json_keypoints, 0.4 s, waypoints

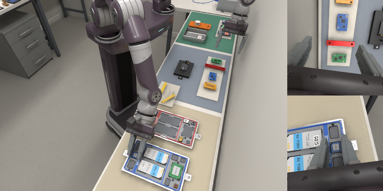R 502 -430 887, 28 -61 -74, -91 -41 0, 28. L 457 219 1012, 9 -24 -97, -95 -31 -2, 94. Camera 756 -625 1550, -49 46 -74, 69 73 0
{"right": {"points": [468.7, -356.7, 975.9, 524.4, -420.4, 887.4, 480.6, -440.3, 887.3]}, "left": {"points": [445.4, 247.8, 1128.3, 402.3, 201.9, 1011.3, 510.8, 236.8, 1013.2]}}

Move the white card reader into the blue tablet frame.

{"right": {"points": [474.8, -305.0, 1001.2, 530.9, -369.2, 913.5, 487.2, -389.1, 913.2]}, "left": {"points": [445.1, 247.5, 1128.6, 402.0, 201.6, 1011.6, 510.6, 236.4, 1013.6]}}
